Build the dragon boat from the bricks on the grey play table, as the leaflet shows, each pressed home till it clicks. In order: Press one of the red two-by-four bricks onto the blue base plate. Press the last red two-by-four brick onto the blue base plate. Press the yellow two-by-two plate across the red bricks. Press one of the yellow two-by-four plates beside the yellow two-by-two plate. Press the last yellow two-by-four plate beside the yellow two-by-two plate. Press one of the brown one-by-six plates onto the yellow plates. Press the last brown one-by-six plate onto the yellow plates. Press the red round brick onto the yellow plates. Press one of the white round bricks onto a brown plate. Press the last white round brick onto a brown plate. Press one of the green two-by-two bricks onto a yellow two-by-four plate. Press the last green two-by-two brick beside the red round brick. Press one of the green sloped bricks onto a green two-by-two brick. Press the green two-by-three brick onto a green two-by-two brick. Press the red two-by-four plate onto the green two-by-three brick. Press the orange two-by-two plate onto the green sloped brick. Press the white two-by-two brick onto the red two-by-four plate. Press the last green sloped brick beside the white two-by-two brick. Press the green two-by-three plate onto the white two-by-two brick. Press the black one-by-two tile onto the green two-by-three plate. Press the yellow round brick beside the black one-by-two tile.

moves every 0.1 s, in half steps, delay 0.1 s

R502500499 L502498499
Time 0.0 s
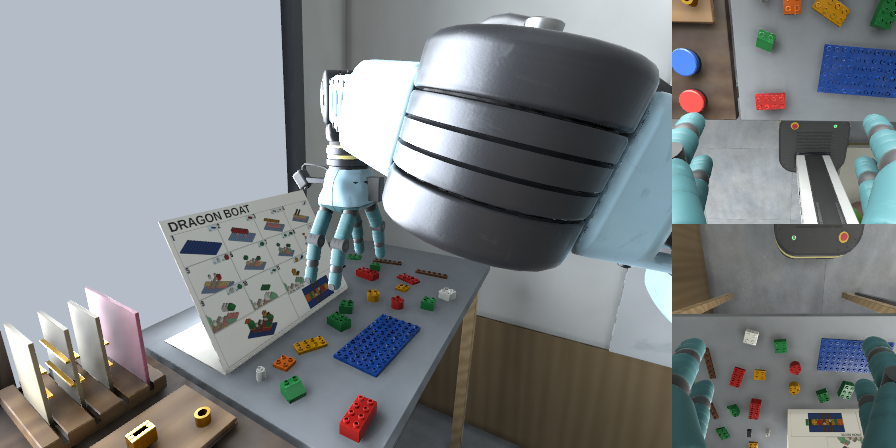C515 R577533425500600500446500416112t519434631i519566631m481566631r481434631e648476454 L504545365500600500554500584112t519566631i519434631m481434631r481566631e519502291

R502496499 L502494499
R502484499e497486500 L502484499e500486503
R502468499e497468500 L502470499e500470503
R502452499e497454500 L502452499e500454503
R503438498e499446498 L503438498e500446503
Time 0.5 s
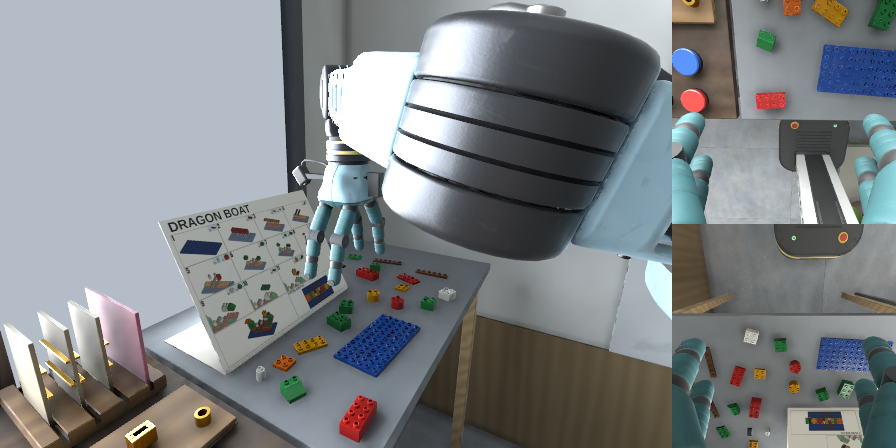C515 R577531426500600500446500416112t519434631i519566631m481566631r481434631e648474454 L504543365500600500554500584112t519566631i519434631m481434631r481566631e519500291

R503436498e499446498 L503436498e500444503
R502440499e497446500 L502440499e500446503
R502446499e497446500 L502444499e500446503
R502448499e497446500 L502446499e500448503
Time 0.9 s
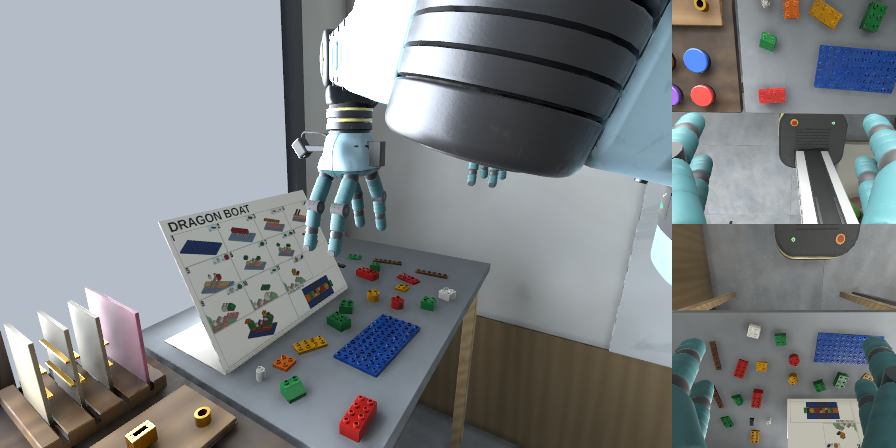C515 R577521425500600500446500416112t519434631i519566631m481566631r481434631e648465453 L504532365500600500554500584112t519566631i519434631m481434631r481566631e519491291

R502446499e497448500 L502446499e500448503
R502446499e498450501 L502448499e500448503
R502446499e498450501 L502448499e500448503
R502450499e498448501 L502450499e500450503
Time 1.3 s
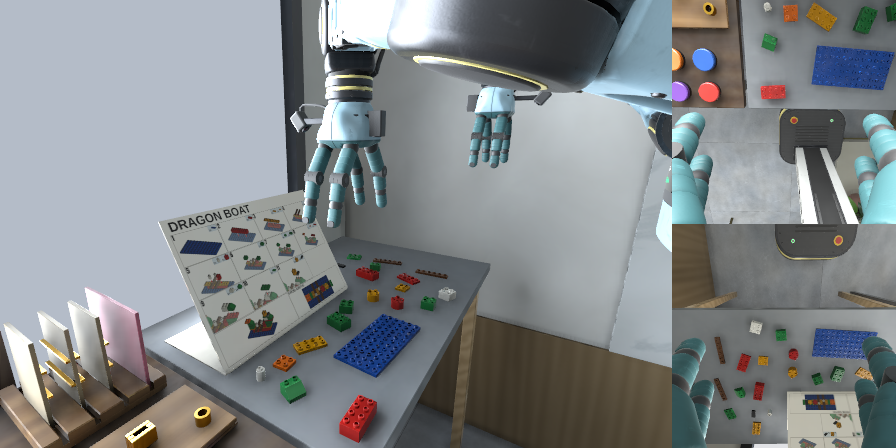C515 R577512425500600500446500416112t519434631i519566631m481566631r481434631e648456453 L504523365500600500554500584112t519566631i519434631m481434631r481566631e519482291

R502450499e498448501 L502448499e500450503
R502454499e498448501 L503452498e498450501
R503464498e497454502 L503464498e498456501
hold
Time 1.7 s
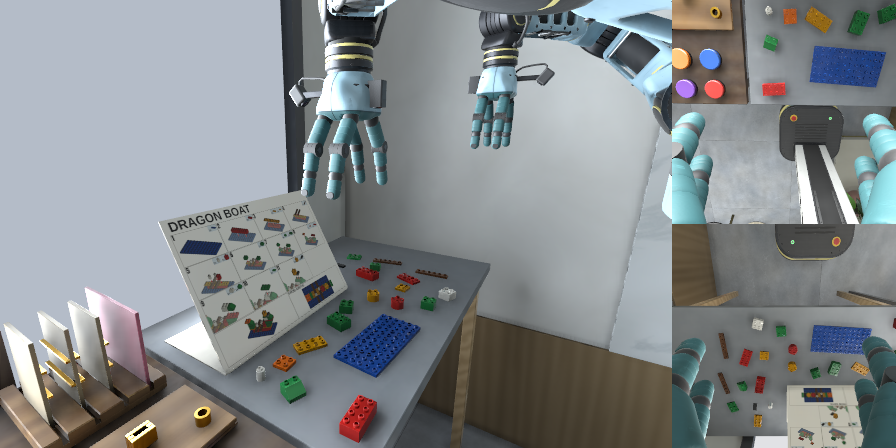C515 R577504425500600500446500416112t519434631i519566631m481566631r481434631e648447454 L504515365500600500554500584112t519566631i519434631m481434631r481566631e519473291

L502492499
hold
hold
hold
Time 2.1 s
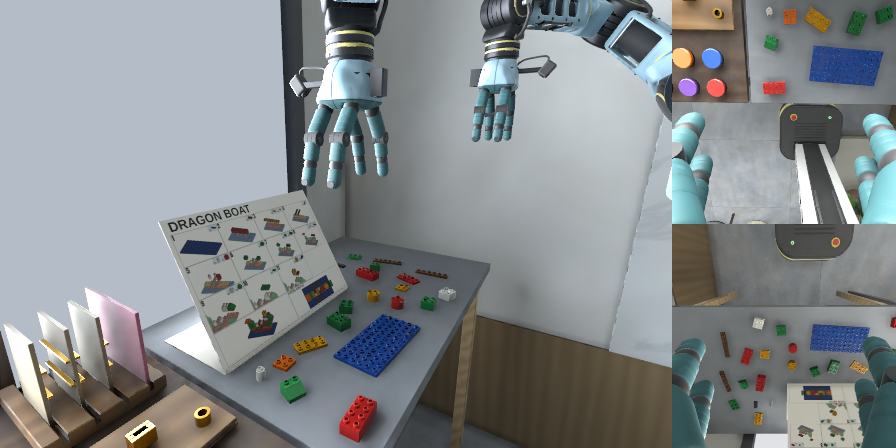C515 R577501425500600500446500416112t519434631i519566631m481566631r481434631e648444454 L504513365500600500554500584112t519566631i519434631m481434631r481566631e519470291

hold
hold
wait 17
L502518496500510500500t500493500i500507500m500507500r500493500
L504542492500522500500t500488500i500512500m500512500r500488500
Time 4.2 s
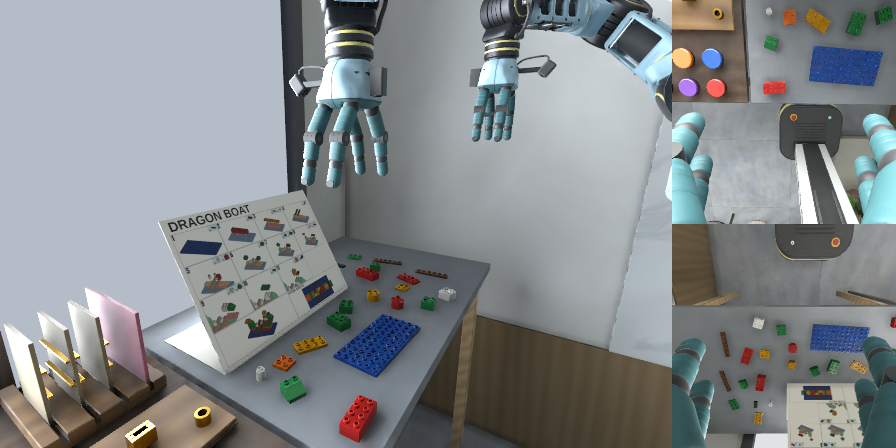C515 R577501425500600500446500416112t519434631i519566631m481566631r481434631e648444454 L504513365500600500554500584112t519566631i519434631m481434631r481566631e519470291

L505578486500542500500t500488500i500512500m500512500r500488500
R502498499 L506608481500558500500t500489500i500511500m500511500r500489500
L505630477500570500500t500489500i500511500m500511500r500489500
L507642475501576502500t500489495i500511497m500511497r500489497
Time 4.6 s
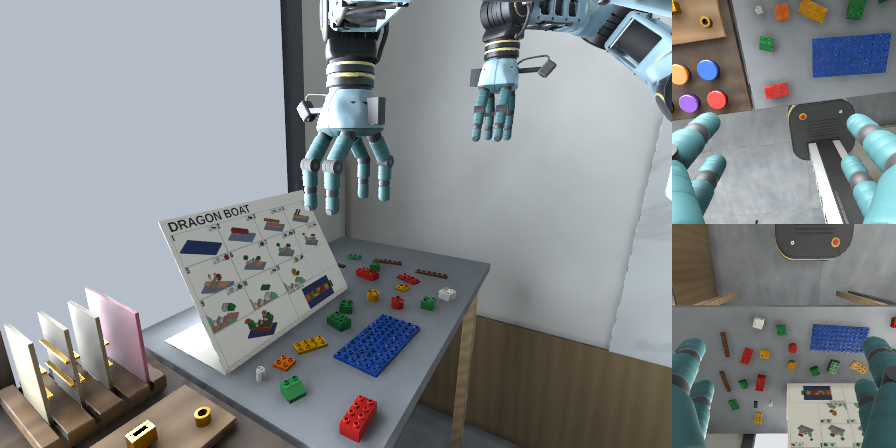C515 R577501425500600500446500416112t519434631i519566631m481566631r481434631e648444454 L504524364500600500570500572090t519553631i519446631m481446631r481554631e519475289

L507646475501578502500t500489489i500511492m500511492r500489492
L509648474502580499500t500483482i500513486m500513486r500487486
L507648475500580500500t500488491i500513491m500513491r500487491e503550490
L507648475500580500500t500493499i500515496m500515496r500485496e503548498
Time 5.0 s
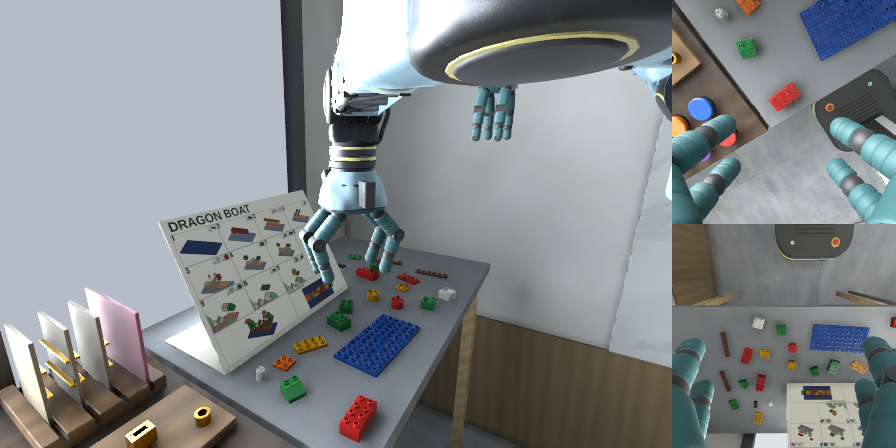C515 R577501425500600500446500416112t519434631i519566631m481566631r481434631e648444454 L505548360500600500594500534061t519537621i519460625m481460625r481540625e519484285

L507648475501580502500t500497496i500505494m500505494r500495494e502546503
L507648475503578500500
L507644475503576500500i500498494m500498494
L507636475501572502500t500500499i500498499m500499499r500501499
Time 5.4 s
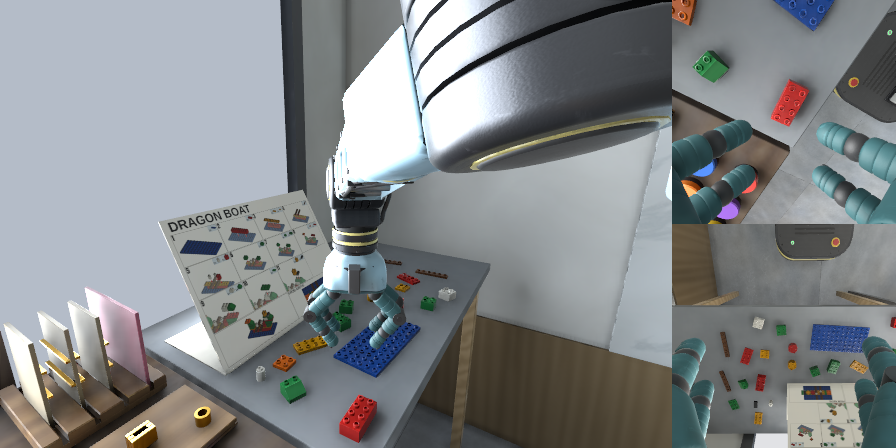C515 R577501425500600500446500416112t519434631i519566631m481566631r481434631e648444454 L506574356500600499599500488042t519528615i519471617m481471617r481529617e519492285

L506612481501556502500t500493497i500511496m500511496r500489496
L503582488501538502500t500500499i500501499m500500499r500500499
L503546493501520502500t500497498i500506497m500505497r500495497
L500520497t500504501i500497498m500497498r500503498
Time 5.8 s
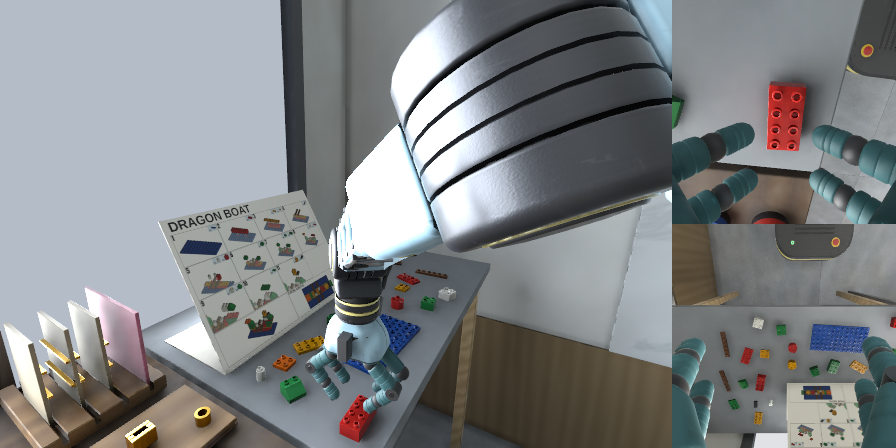C515 R577501425500600500446500416112t519434631i519566631m481566631r481434631e648444454 L507594353500600500589499454034t519524612i519475614m481475614r481525614e520500288

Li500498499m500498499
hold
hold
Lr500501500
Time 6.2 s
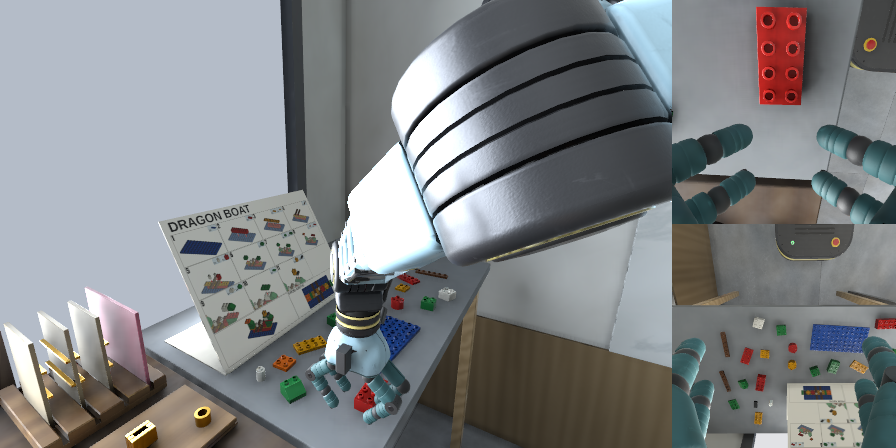C515 R577501425500600500446500416112t519434631i519566631m481566631r481434631e648444454 L506597352500600500587500451040t519528612i519472613m481472613r481528612e520502288

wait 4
L502498499
hold
hold
L509496513
L519494530
L531492554500502500500
L539492568
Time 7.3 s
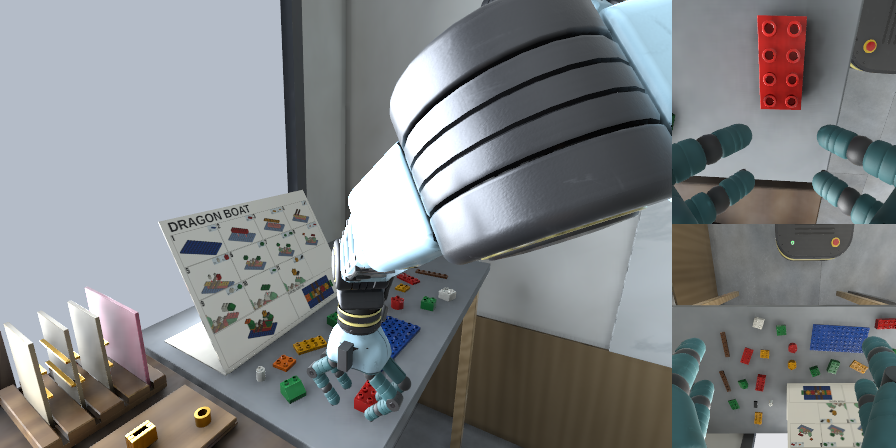C515 R577501425500600500446500416112t519434631i519566631m481566631r481434631e648444454 L508596354500600500587500451040t519528612i519472613m481472613r481528612e520502290

L536498563
L527506547
L516508526
hold
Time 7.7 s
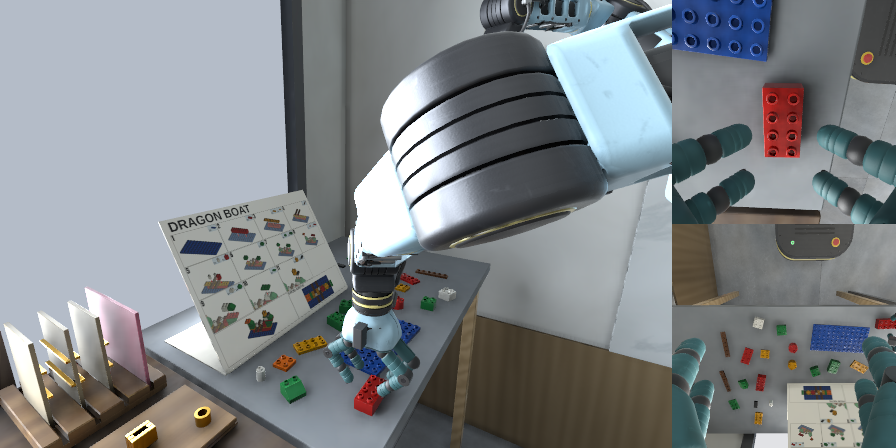C515 R577501426500600500446500416112t519434631i519566631m481566631r481434631e648444454 L513596365500600500587500450040t519528612i519472613m481472613r481528612e520503298

hold
hold
hold
L502520499
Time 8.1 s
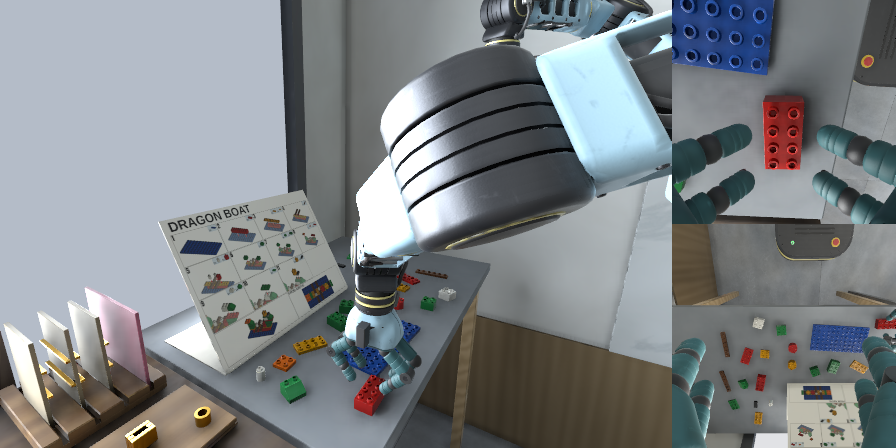C515 R577501425500600500446500416112t519434631i519566631m481566631r481434631e648444454 L514597366500600500587500450040t519528612i519472613m481472613r481528612e520504299

L500540500
L502548499
L502542499
L503526500
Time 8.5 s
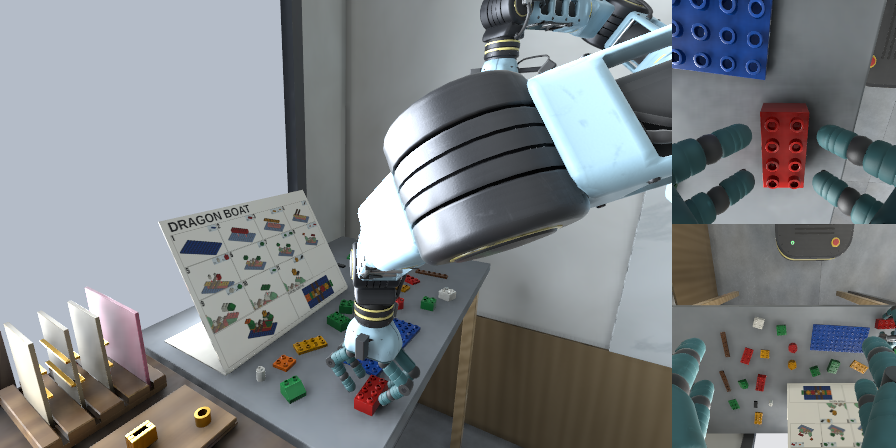C515 R577501425500600500446500416112t519434631i519566631m481566631r481434631e648444454 L514603366500600500587500450040t519528612i519472613m481472613r481528612e521507301

L502512499
hold
hold
hold
Lt500491497i500508497m500509497r500491497
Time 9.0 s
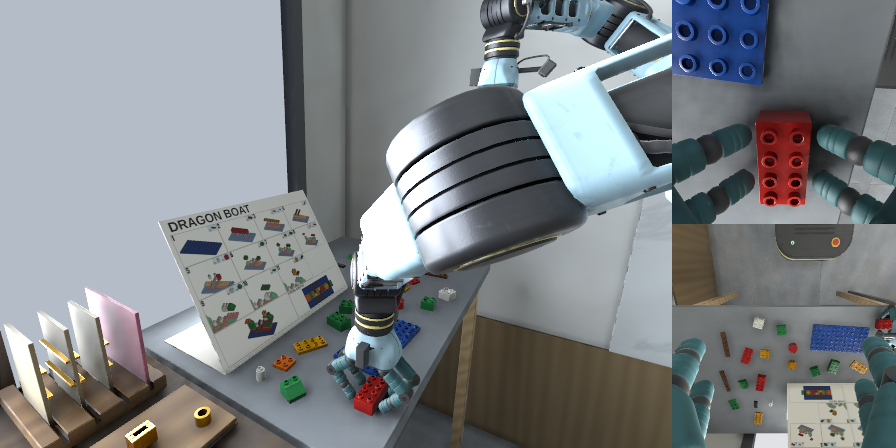C515 R577501425500600500446500416112t519434631i519566631m481566631r481434631e648444454 L514605366500600500587500450040t519528612i519472613m481472613r481528612e522509302

hold
Lt500492497i500508497m500508497r500491497
Li500501499m500501499
Lt500492496i500506495m500505495r500489494
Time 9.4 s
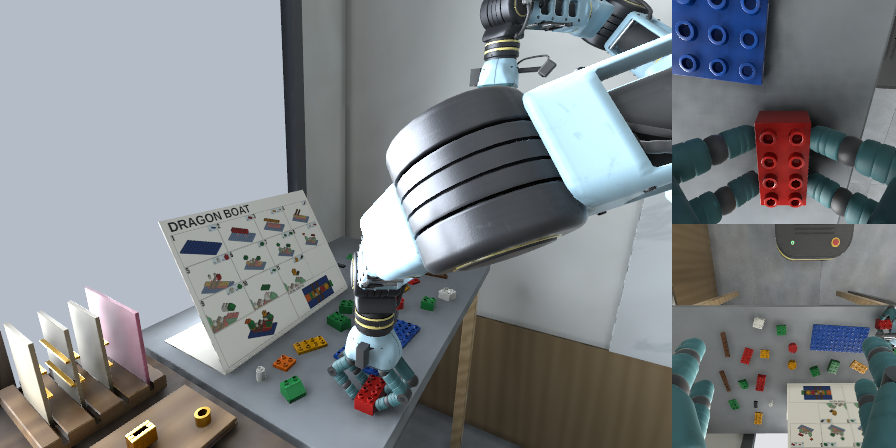C515 R577501425500600500446500416112t519434631i519566631m481566631r481434631e648444454 L514605366500600500587500450028t519521610i519477611m481478611r481522610e522509302

Lt500487492i500513490m500513490r500483489
L502496499t500486491i500518487m500518487r500481486
L502494499t500489493i500517488m500517489r500484489
L502480499t500490494i500516490m500515490r500485490
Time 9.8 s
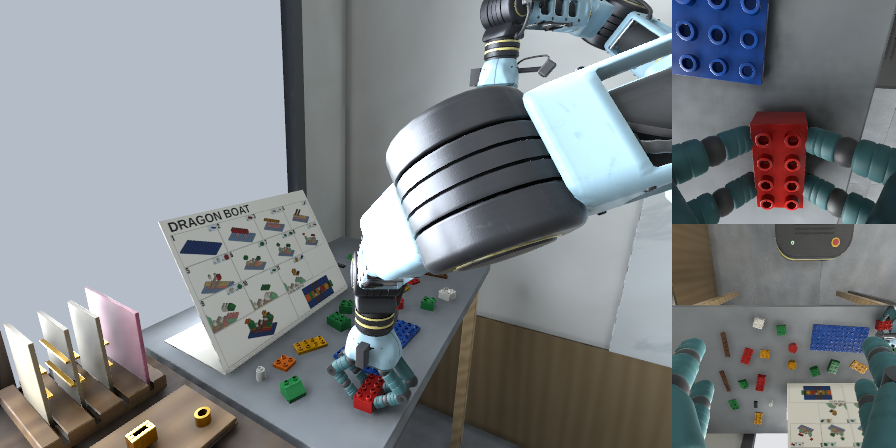C515 R577501425500600500446500416112t519434631i519566631m481566631r481434631e648444454 L514605366500600500587500450025t519518608i519476610m481477610r481518609e522509302

L502462499500498500500i500515490r500486491
L502432499500488500500t500491495i500515491m500514491
L502400499500472500500r500486492e485450476
L500372497500456500500e484436467
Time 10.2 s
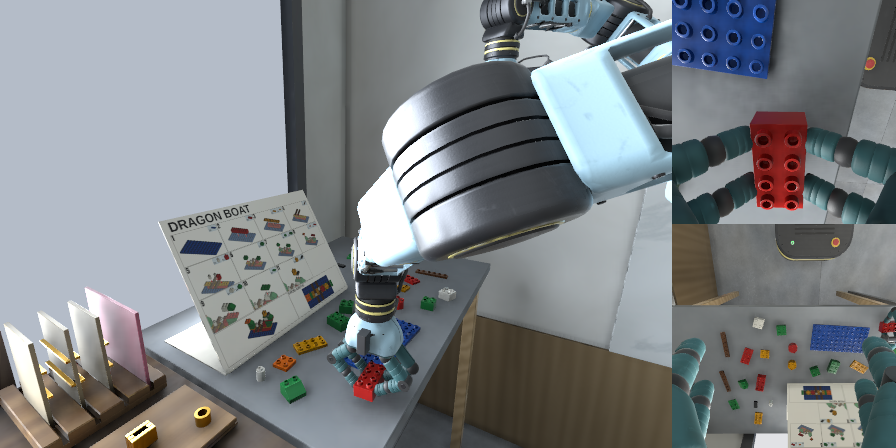C515 R577501425500600500446500416112t519434631i519566631m481566631r481434631e648444454 L514598366500600500588500453025t519518608i519476610m481477610r481518609e521506300

L502354499500444500500r500487492
L502346499499440498500i500514491
L502342499499436498500
L502344499499436498500
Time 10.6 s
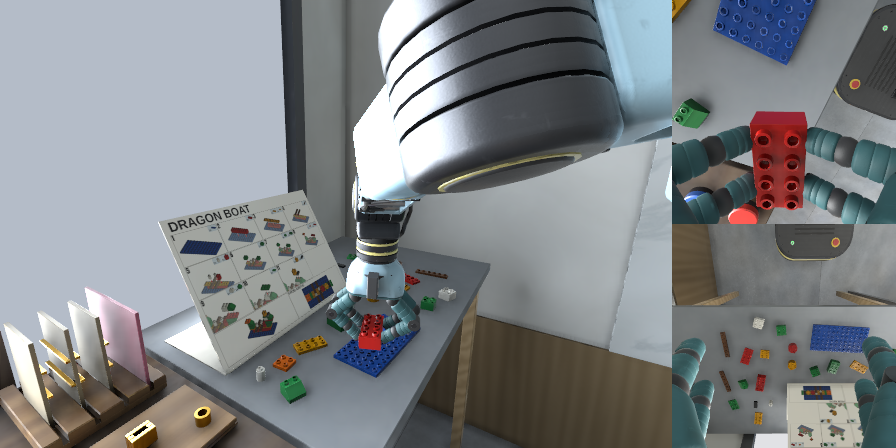C515 R577501425500600500446500416112t519434631i519566631m481566631r481434631e648444454 L514574366499600501599501483025t519518608i519476610m481477610r481518609e518495294

L502348499499438498500
L503366498499446498500
L503392498499456498500
L502428499499470498500
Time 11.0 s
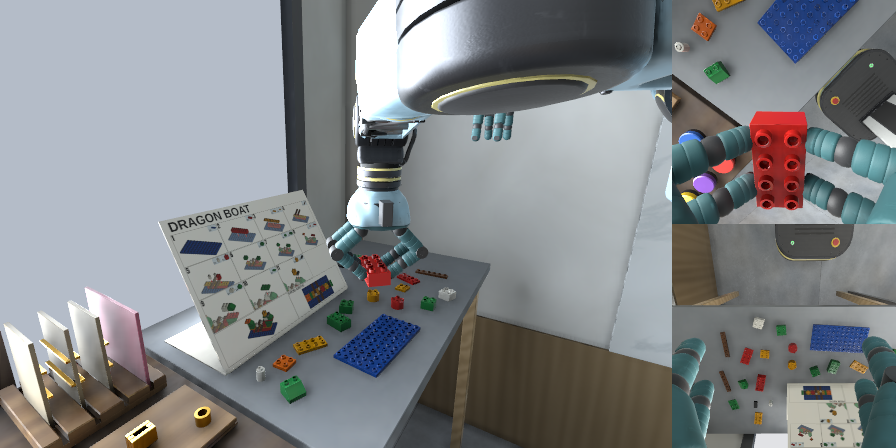C515 R577501425500600500446500416112t519434631i519566631m481566631r481434631e648444454 L514550366499600501599500517025t519518608i519476610m481477610r481518609e518486290

L502460499
hold
hold
hold
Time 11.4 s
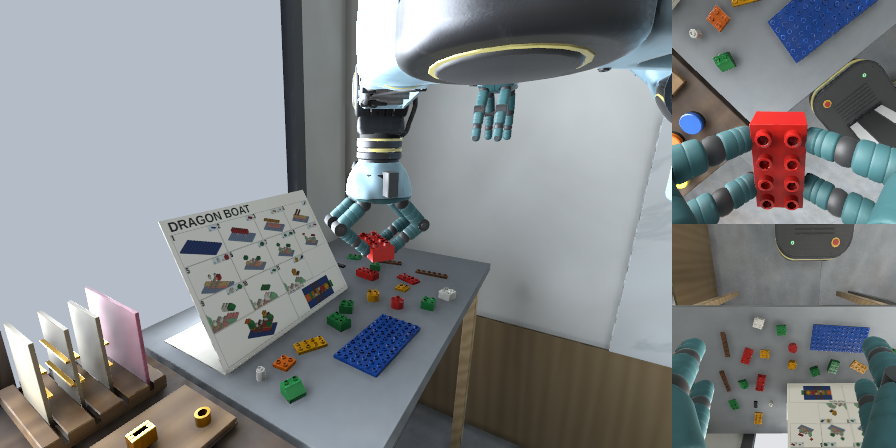C515 R577501425500600500446500416112t519434631i519566631m481566631r481434631e648444454 L514543366500600501596500527025t519518608i519476610m481477610r481518609e518483289

hold
B502499500
B508497500
B516495500
Lt500492496i500515490r500487492 B524492500
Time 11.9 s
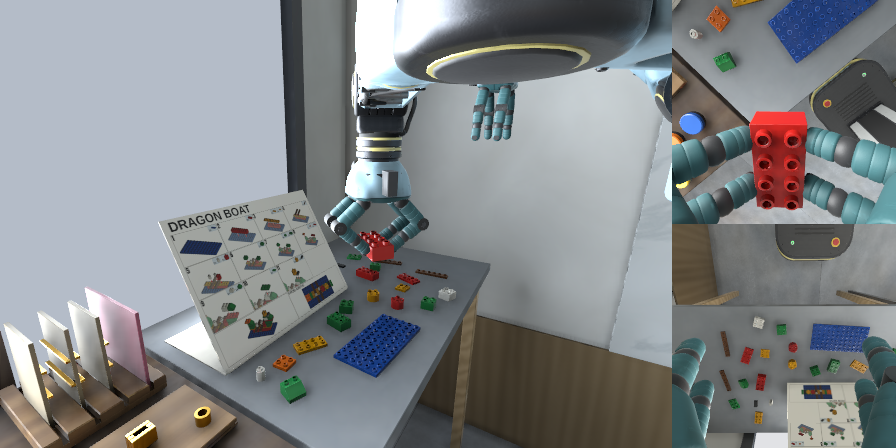C515 R577501426500600500446500416112t519434631i519566631m481566631r481434631e647444455 L513542366500600501596500527025t519518608i519476610m481477610r481518609e517483290

B532489500
B539487500
B545486500
B549484501
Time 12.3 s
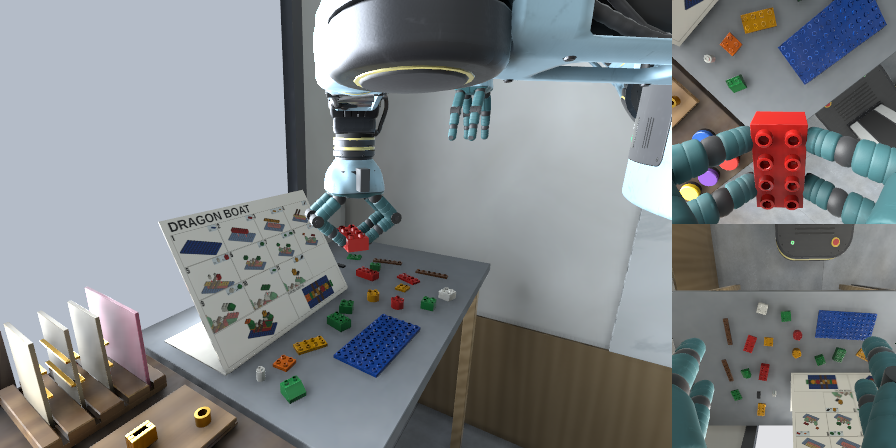C515 R568501437500600500446500416112t519434631i519566631m481566631r481434631e638444465 L504543377500600501596500527025t519518609i519476610m481477610r481518609e508483301

B552482501
B554482500
B555482500
B555482500
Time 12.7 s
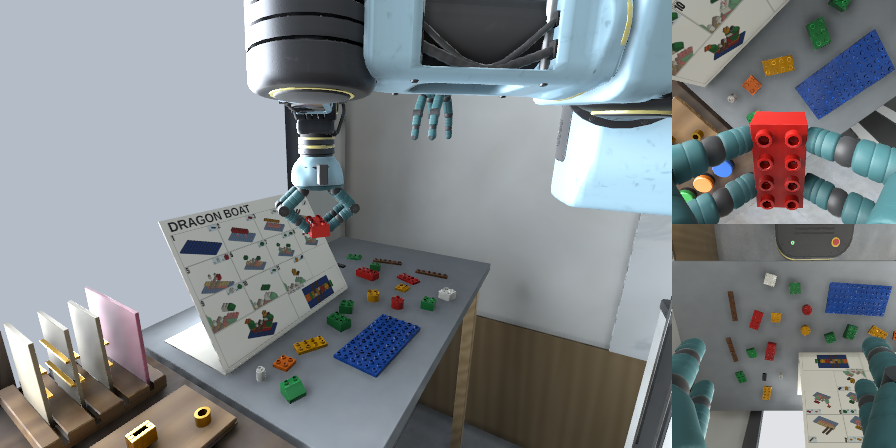C515 R553501455500600500446500416112t519434631i519566631m481566631r481434631e624444484 L489543395500600501596500527025t519518609i519476610m481477610r481518609e494483319

B553482500
B550484500
B545485501
B539487500
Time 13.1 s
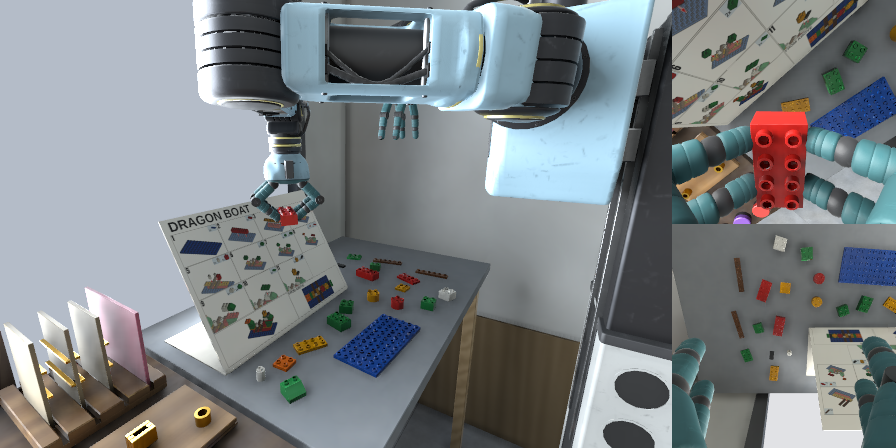C515 R537501474500600500446500416112t519434631i519566631m481566631r481434631e609444502 L474543414500600500596500527025t519518609i519476610m481477610r481518609e479483337

B532489500
B524492500
B516495500
R504498495 B508497500
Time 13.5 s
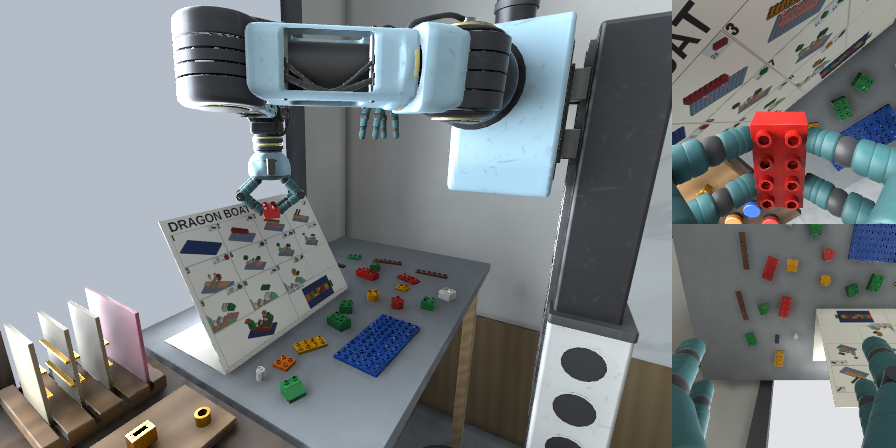C515 R528501486500600500446500416112t519434631i519566631m481566631r481434631e600444514 L465543426500600500596500527025t519518609i519476609m481477610r481518609e469483349

hold
hold
hold
hold
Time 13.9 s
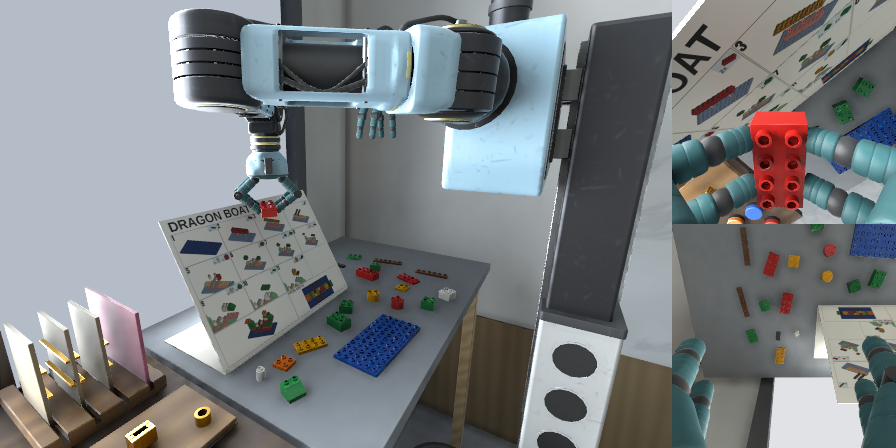C515 R527501487500600500446500416112t519434631i519566631m481566631r481434631e598444516 L464542427500600501596500527025t519518609i519476609m481477610r481518609e468483351

hold
hold
hold
hold
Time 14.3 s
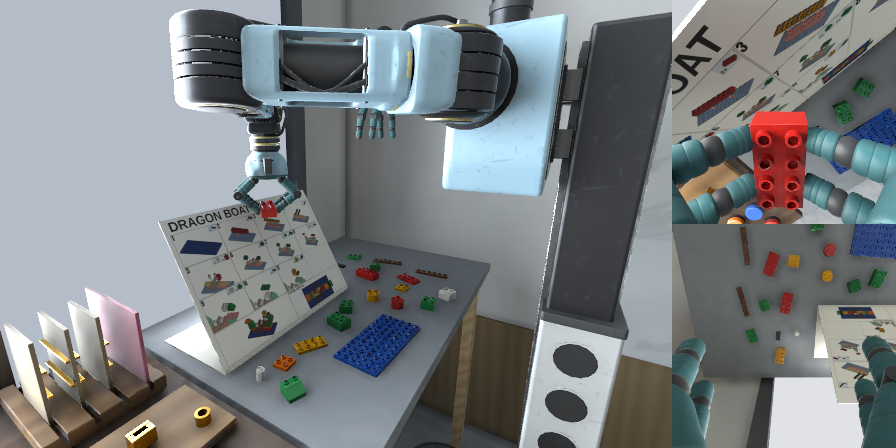C515 R527501487500600500446500416112t519434631i519566631m481566631r481434631e598444516 L463543428500600500596500527025t519518609i519476609m481477610r481518609e468483351

L503478498
L505456496500502500500
L519428492500516500500
L539414482500536500500
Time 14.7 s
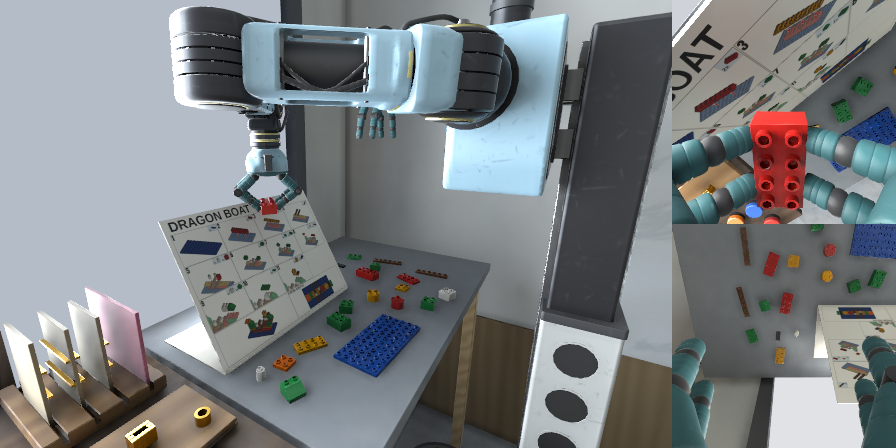C515 R527501487500600500446500416112t519434631i519566631m481566631r481434631e598444516 L464540427500600501596500527025t519518609i519476609m481477610r481518609e468482350

L570440464500562500500
L595486451498580501500
L604542445497574500500
L597584447497558500500
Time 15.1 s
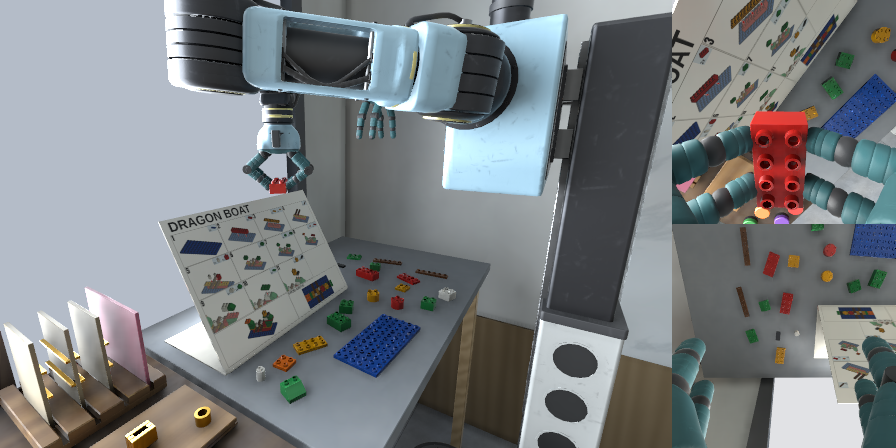C515 R527501487500600500446500416112t519434631i519566631m481566631r481434631e598444516 L473530423499600501600501498025t519518609i519476609m481477610r481518609e469479346

L589610449499540498500e506538471
L585620451499532498500
L585620451499528498500
L585620451500528497500
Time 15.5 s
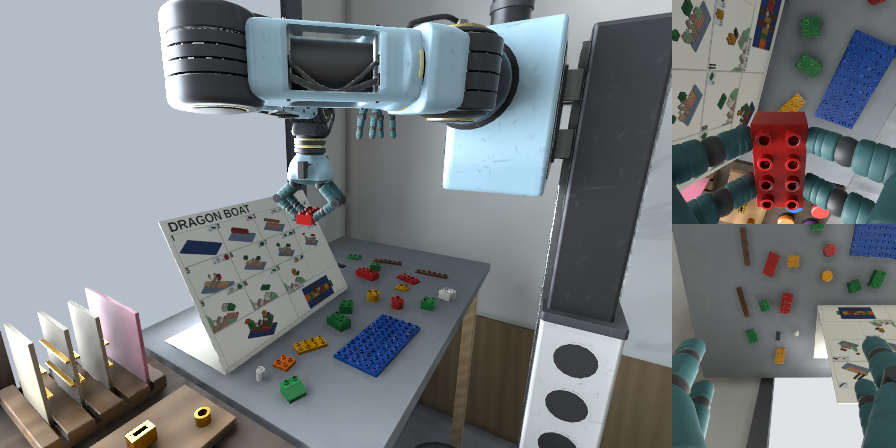C515 R527501487500600500446500416112t519434631i519566631m481566631r481434631e598444516 L488546414499600500595501469025t519518609i519476609m481477610r481518609e470485340

L585618454500526497500
L585620454500526497500
L585620454500526500500
L581620454500526500500
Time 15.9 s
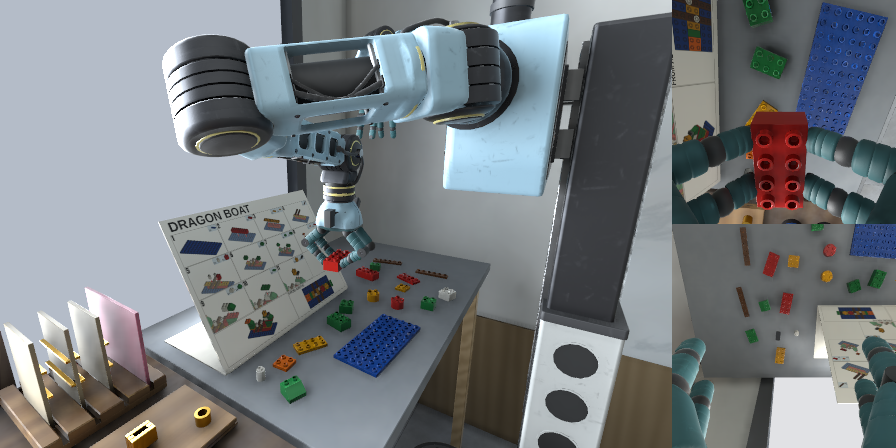C515 R527501487500600500446500416112t519434631i519566631m481566631r481434631e598444516 L502567407500600500589500454025t519518609i519477609m481477610r481518609e471494339

L571620459502524499500e512562516
L559618465502518499500e512558521
L540602476502512499500
L522578486
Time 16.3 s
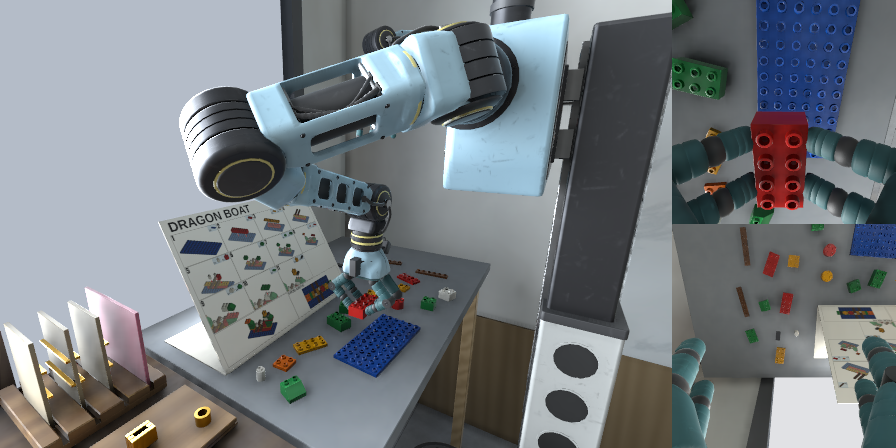C515 R527501487500600500446500416112t519434631i519566631m481566631r481434631e598444516 L515588400500600500582500443025t519518609i519477609m481477609r481518609e473505342

L510546493
hold
hold
hold
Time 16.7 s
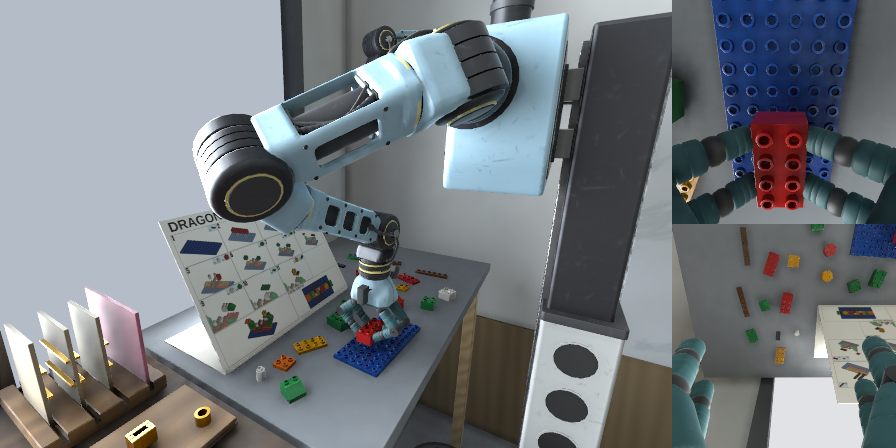C515 R527501487500600500446500416112t519434631i519566631m481566631r481434631e598444516 L517598398500600500580500440025t519518609i519477609m481477609r481518609e474510345

L500500500
hold
hold
L503512498500502503500
L502524496501502504500
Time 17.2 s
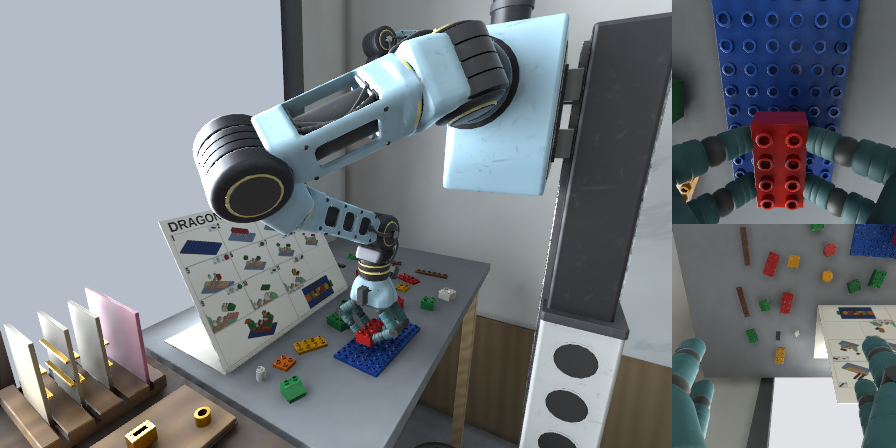C515 R527501487500600500446500416112t519434631i519566631m481566631r481434631e598444516 L517598398500600500580500441025t519518609i519477609m481477609r481518609e474510344

L504528495
L502522499
L502516499
L502514499
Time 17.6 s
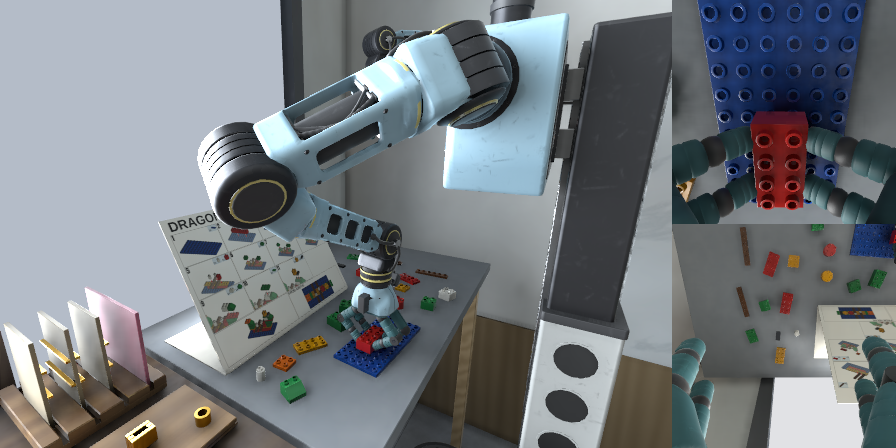C515 R527501487500600500446500416112t519434631i519566631m481566631r481434631e598444516 L517602398499600500580501440025t519518609i519477609m481477609r481518609e475512346

L502514499
L502516499i500514492m500514491
L502520499
L502524499
